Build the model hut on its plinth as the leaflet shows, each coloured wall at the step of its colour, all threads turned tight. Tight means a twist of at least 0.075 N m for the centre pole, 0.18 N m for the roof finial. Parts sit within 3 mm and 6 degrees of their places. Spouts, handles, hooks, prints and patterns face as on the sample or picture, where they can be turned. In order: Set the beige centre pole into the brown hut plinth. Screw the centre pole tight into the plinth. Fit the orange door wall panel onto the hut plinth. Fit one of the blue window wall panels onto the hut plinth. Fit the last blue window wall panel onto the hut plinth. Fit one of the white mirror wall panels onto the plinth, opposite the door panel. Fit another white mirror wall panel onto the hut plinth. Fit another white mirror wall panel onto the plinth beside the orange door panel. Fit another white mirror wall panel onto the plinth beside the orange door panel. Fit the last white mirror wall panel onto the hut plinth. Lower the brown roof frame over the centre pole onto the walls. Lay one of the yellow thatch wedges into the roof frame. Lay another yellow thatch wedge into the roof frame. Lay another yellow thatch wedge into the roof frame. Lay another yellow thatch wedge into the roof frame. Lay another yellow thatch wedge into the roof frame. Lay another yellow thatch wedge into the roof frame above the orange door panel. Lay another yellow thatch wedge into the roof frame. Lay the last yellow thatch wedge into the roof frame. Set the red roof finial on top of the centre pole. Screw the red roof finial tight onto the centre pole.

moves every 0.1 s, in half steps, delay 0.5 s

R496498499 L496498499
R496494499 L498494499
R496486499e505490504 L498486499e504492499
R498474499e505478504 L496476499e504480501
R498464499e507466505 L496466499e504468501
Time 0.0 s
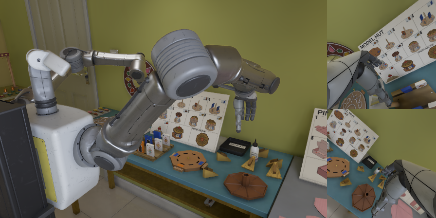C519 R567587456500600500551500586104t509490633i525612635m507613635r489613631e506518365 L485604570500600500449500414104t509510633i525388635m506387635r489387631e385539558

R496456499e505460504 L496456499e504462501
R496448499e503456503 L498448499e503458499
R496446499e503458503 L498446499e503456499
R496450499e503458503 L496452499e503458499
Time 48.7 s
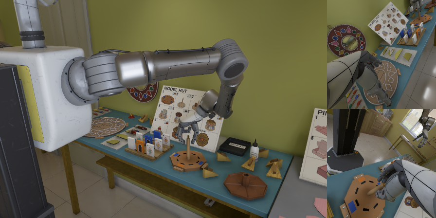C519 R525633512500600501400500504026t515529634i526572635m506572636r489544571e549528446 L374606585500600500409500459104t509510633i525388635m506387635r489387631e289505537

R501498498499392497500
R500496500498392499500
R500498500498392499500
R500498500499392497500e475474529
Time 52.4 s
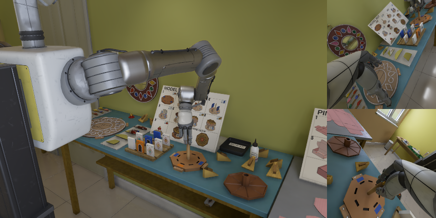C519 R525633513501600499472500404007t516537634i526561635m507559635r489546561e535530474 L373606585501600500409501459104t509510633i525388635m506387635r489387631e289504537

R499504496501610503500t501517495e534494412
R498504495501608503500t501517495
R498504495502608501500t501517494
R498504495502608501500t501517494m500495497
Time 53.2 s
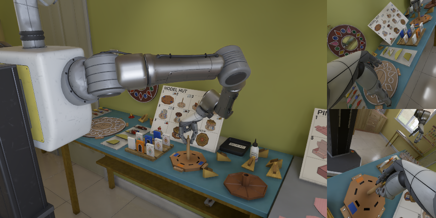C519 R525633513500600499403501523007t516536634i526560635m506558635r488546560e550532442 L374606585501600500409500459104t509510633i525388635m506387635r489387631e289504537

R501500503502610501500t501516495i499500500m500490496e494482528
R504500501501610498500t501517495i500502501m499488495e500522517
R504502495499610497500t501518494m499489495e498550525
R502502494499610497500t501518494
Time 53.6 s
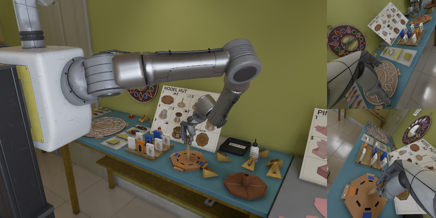C519 R525633513500600499457501590006t516537634i526557634m506562636r488546560e553527429 L374605584501600500409501459104t509510633i525388635m506387635r489387631e289505537

R500502494499596497500t501517495i500499500e485536565
R499502496499574497500t501517494i499498499
R499500496499546497500t500516494m499488494
Rt500516495i499500500m499487494
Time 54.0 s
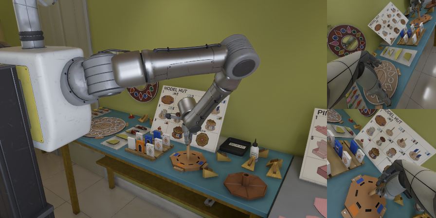C519 R525633513499600500537500593007t516536634i525557634m507562636r488546560e553524431 L373606585501600500409501459104t509510633i525388635m506387635r489387631e289505537

Rt500515495m499486493
R502500494498502499500t500515495
Rt500515495
Rt500515495
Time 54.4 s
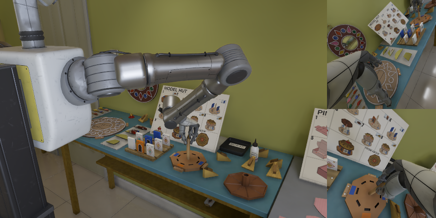C519 R525633513499600501584500554006t516537634i525557634m507563637r488546560e551531441 L373606585501600500409500459104t509510633i525388635m506387635r489387631e289505537

Rt500515495
R502500494500510500500t500515495
R502502494500526500500t500515495e493506525
R502502494500548500500t500515495m498485493
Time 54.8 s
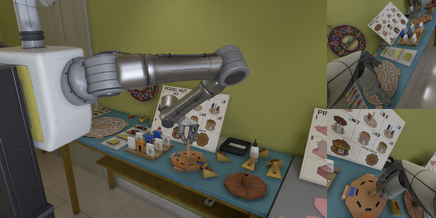C519 R525633513500600500587500550007t516538634i525557634m507563636r488546560e550532443 L373606585501600500409501459104t509510633i525388635m506387635r489387631e289505537

R502502494500568500500t499515495i500501500e482520549
R503502492498570499500t499515495m499485493
R501502492498556499500t499515495
R501502492498536499500t499515495i501502501
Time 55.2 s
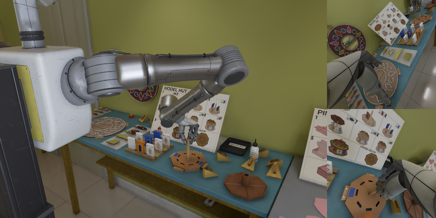C519 R525633513500600500589500545007t516538634i525557634m507563636r488546560e550533444 L373606585501600500409501459104t509510633i525388635m506387635r489387631e289505537

Rt499515495m499486494
Rt499515495i500502501m498485493
Rt499515495i500503501m498484492
Rt499514495m498488494
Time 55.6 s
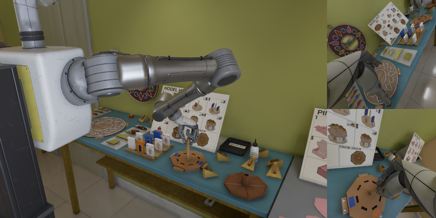C519 R525633513500600501600500507006t516538634i525556634m506563636r488546560e547536452 L373606585501600500409501459104t509510633i525388635m506387635r489387631e289505537

Rt498512496i500506502m499487494
Rt496499501i501518505m498483486r500500501
Rt494479503i498534505m498479469r501499504
R499500496t493463501i495539500m500484455r501499506
Rt494460497i492534495m501495462r500500507
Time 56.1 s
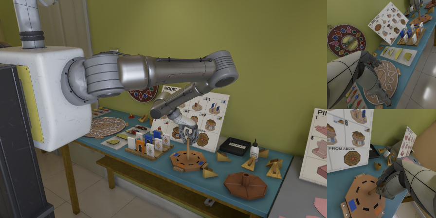C519 R526633513500600500600500492006t516538634i525557634m507564637r488546560e546537455 L373606585501600500409501459104t509510633i525388635m506387635r489387631e289505537

Rt496473496i494521495r500499506
Rt498487497i496511496m501500493r500499505
Rm501501495r500498503
Ri499502499
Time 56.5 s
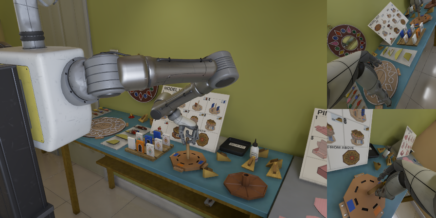C519 R526634512500600500600500491024t514525637i525585640m505546613r489545563e546538454 L374606585501600500409500459104t509510633i525388635m506387635r489387631e289505537

Rm500502497
Rm500501498
hold
hold
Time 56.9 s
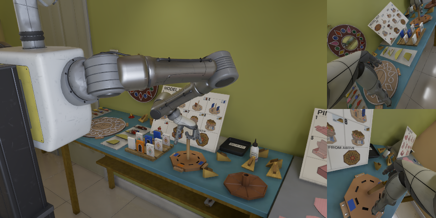C519 R525634513500600500600500492071t509491633i517611635m506545584r489544570e546537455 L373606585501600500409501459104t509510633i525388635m506387635r489387631e289505537

hold
Rm500499500
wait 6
Rm499500500
hold
R499496497t501504501i500495502
R499484497t501507501i500490502m501500500e499486504
R501466498t502510501i500488501e502474501
R501450498t502510500i500489500e501466496
R499442497t502510500i500491499e505462491
R494452500498484499500t502510500i500491500
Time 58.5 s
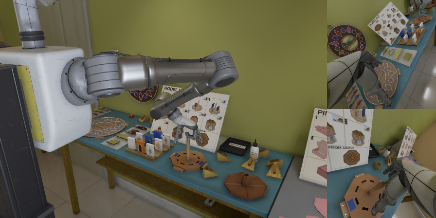C519 R525634513500600500600500492073t509490633i517612634m506547580r489543571e546537455 L374606585501600500409500459104t509510633i525388635m506387635r489387631e289505537

R483474505496462501500t502510500i500490500
R476492508496446501500t502510500i500490500
R469502510496436501500t502510500i500490500e503492491
R465508509494432498500t501509500i499490500e502496494
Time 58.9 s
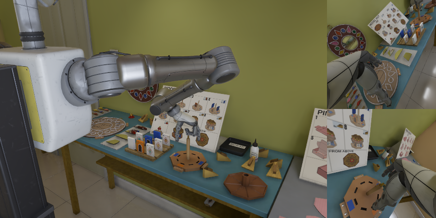C519 R525629513500600500600500492058t510499634i517600636m507547580r489543571e546533454 L374606585501600500409500459104t509510633i525388635m506387635r489387631e289505537

R467508509494430498500t501508500i499489500e503494491
R466508511496430499500t501507500i500494500e505496487
R466508511496430499500t501508500i500494500e505498485
R465510509497430497500t500501500i501495499e508498484
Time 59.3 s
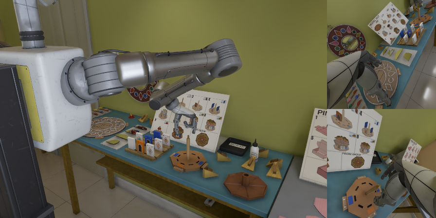C519 R522621514501600498599500516037t513514634i517586636m507547580r489543571e547528451 L373606585501600500409500459104t509510633i525388635m506387635r489387631e289505537

R466510507497428497500i500498500e505496485
R465508509499430497500t500501500i500499500e505494487
R465508509499430496500t500502500e503494491
R466510507499430496500t501508498i501492498m500500498r500500499e502492494
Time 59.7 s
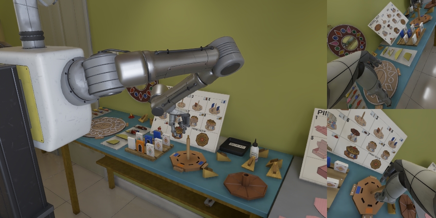C519 R515623517504600494578500562020t514524634i516574636m507547580r489543571e548526450 L374606585501600500409501459104t509510633i525388635m506387635r489387631e289505537

R468510507499430496500t501502500i499500500m499500500r500501500e501494496
R468508507501430496500t500501500i500499500r500500501e501494498
R468508507501430496500t500505499i500496499m500500499r500500499e499494504
R468510507501430496500t500500501i500502500m500500501r500499500e496496511
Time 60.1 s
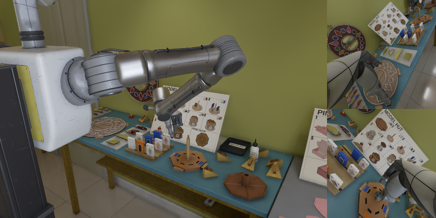C519 R508625519511599495536501593016t515526634i517571636m507547580r489543571e549525447 L374606585500600500409500459104t509510633i525388635m506387635r489387631e289505537

R468508507501430496500t500499501m500500501e495496515
R468508507503430497500r500500501e493500519
R468508507503428497500
R468510507503428497500
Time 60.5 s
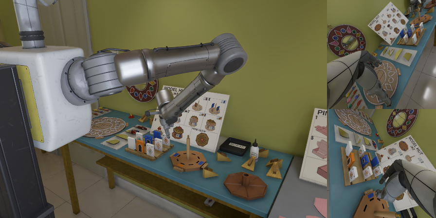C519 R500627522516599502485501599011t515530634i517568635m506547580r489544571e549523447 L374606585501600500409500459104t509510633i525388635m506387635r489387631e289505537

R469510508505430498500
R469510508504432499500
R469508508504430499500
R469508508504430499500
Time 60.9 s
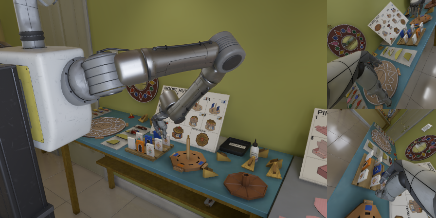C519 R493629524517598512438501578011t515531634i517569635m507547581r489543571e547522450 L374606585501600500409500459104t509510633i525388635m506387635r489387631e289505537

R471508509504430499500
R471510509504430499500
R471508511506432502500
R471508511506432502500
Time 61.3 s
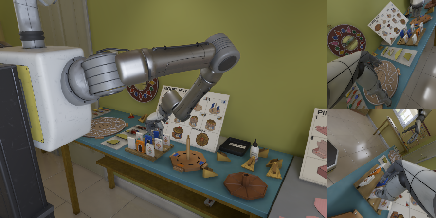C519 R486631527510597523407501537011t515531634i517570635m507547581r489543572e545524456 L374606585500600500409500459104t509510633i525388635m506387635r489387631e289505537

R471508509504432501500
R473508509504434501500
R475506510503438503500
R480504508501454503500
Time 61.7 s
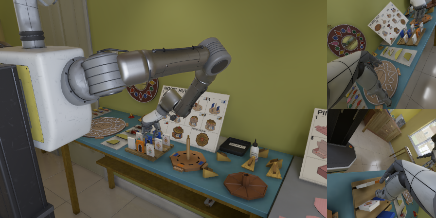C519 R480633529499596528400501491011t515531634i517570635m507547581r489543572e540528466 L374606585500600500409500459104t509510633i525388635m506387635r489387631e289505537

R486504503502470501500
R493502502502484501500
hold
hold
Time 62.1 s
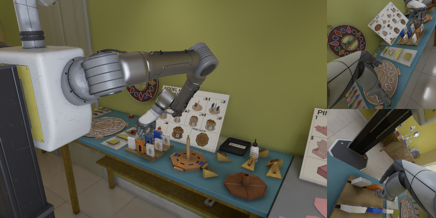C519 R472635532480594527422501438011t515531634i517570635m507547581r489543572e532533478 L373606585500600500409500459104t509510633i525388635m506387635r489387631e289505537

R499512497
R499524497498500499500
R499526497
R499522497
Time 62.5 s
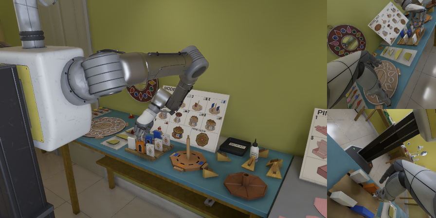C519 R468636533472594522440501420011t515531634i517570635m507547581r489543572e525536484 L373606585501600500409500459104t509510633i525388635m506387635r489387631e289505537

hold
hold
hold
hold
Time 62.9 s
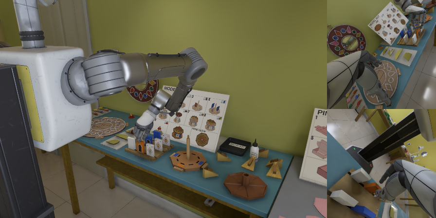C519 R468639533473594521440500420011t515531634i517570635m507547581r489543572e524538485 L373606585501600500409501459104t509510633i525388635m506387635r489387631e289505537

R501500498t501505500i500498500
Rt501506500i500497500
Rt501506500i500496500
Rt501505500i500496500
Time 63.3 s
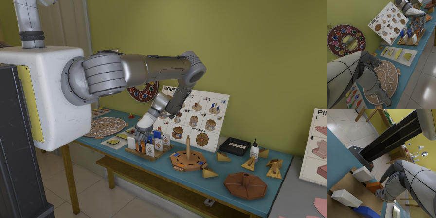C519 R468642533473594521440500420011t515531634i517570635m507547581r489543572e524540485 L373606585501600500409501459104t509510633i525388635m506387635r489387631e289505537

Rt501505500i500496500
Rt501504500i500496500
Rt500501500i500499500
Rt501514495i502487495m500500498r500500498
Rt503528487i505474487m500500496r500500497
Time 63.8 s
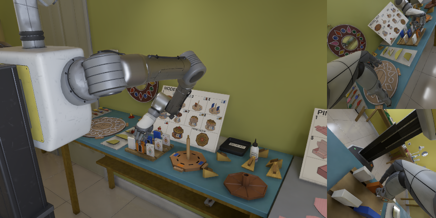C519 R468642533473594521440500420005t516536634i517567635m507547580r489543572e524540486 L373606585501600500409500459104t509510633i525388635m506387635r489387631e289505537

Rt505537480i508465480r500500497
Rt504536481i507466481m500500497r500500497
Rt504535481m500500497r500500497
Rt504535481m500500497r500500497
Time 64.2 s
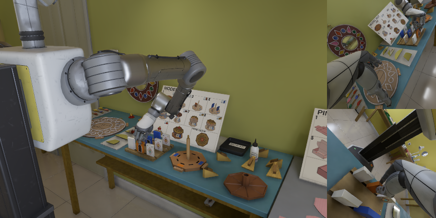C519 R468642533473594521440500420000t517539635i517564636m507547580r489543572e524540486 L373606585501600500409501459104t509510633i525388635m506387635r489387631e289505537

Rt504535481m500500497r500501497
R501488498t504535482m500500497r500501497
R501474498t504535482m500500497r500501497
R501454498t504535482m500500497r500501497
